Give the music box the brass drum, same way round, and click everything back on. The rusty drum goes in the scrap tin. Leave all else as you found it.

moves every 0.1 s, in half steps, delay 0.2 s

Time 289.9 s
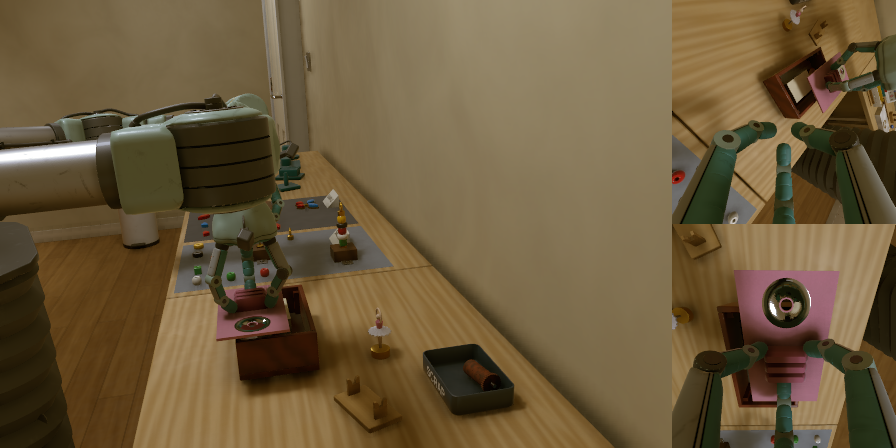C516 R463587460500600500406500534047t500471646i528517646m472516646e470523390 L460573519512574434514433427020t500518647i516491646m484491647e383535547

hold
hold
hold
Ri481487492
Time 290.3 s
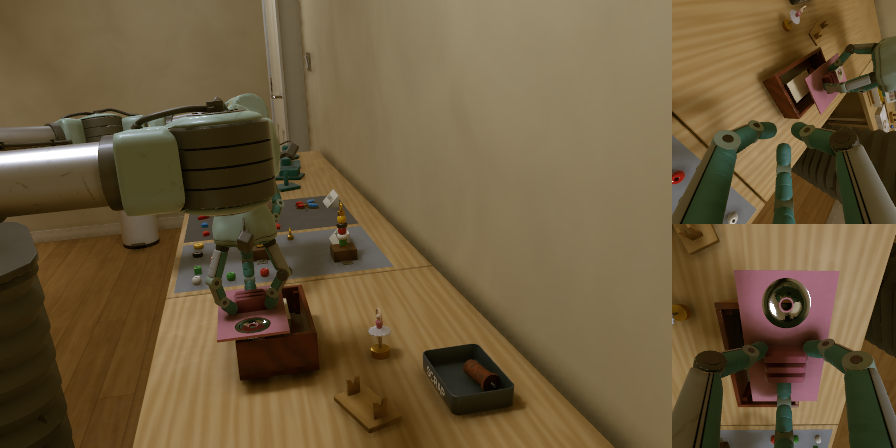C516 R463587461500600500406500534047t500471646i528517646m472516646e470523391 L460573519512574434514433427020t500518647i516491646m484491647e383535547

hold
R498498498
R499498496
hold
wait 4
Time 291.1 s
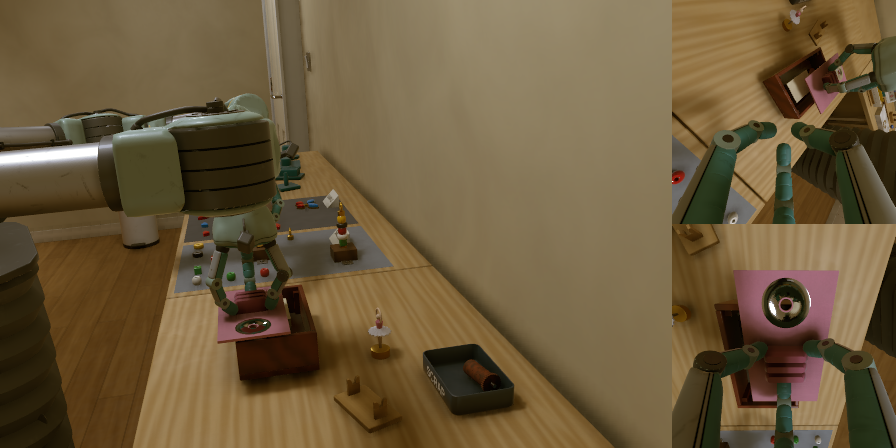C516 R463588460500600500406500534047t500470646i529517646m472516646e470523390 L460573519512574434514433427020t500518647i516491646m484491647e383535547

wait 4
R506498513502500502500
R513500529503500505500
R521502544505500507500
R523502553507502509500
R523502553
R520502546505500507500
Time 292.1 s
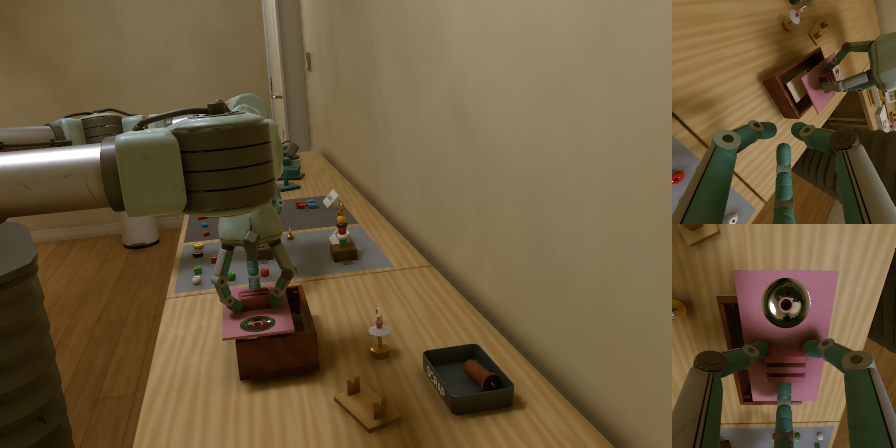C516 R465588465497600501406497534047t500470646i529517646m472516646e470524394 L460573519512574434514433427020t500518647i516491646m484491647e383535547

R515506531503500505500
R507510515
R501512504
R498510500
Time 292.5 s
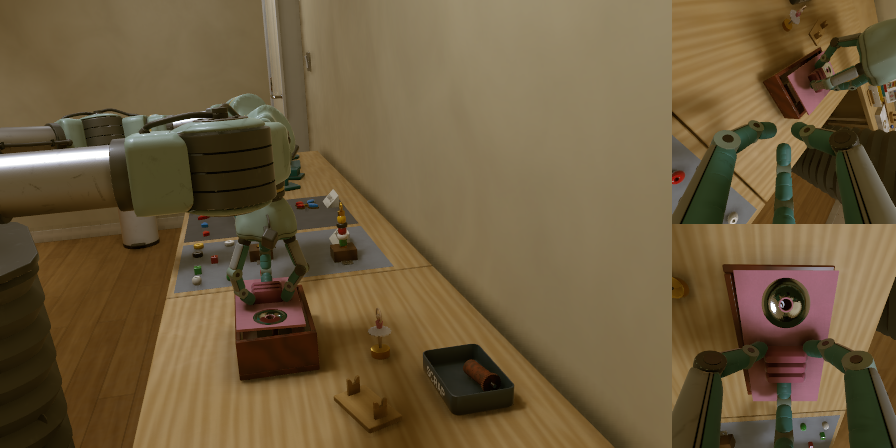C516 R468589472493600503407493535047t500470646i529517646m472516646e469525399 L460573519512574434514433427020t500518647i516491646m484491647e383535547

R498506500
R498502498
R503500494
R508498491
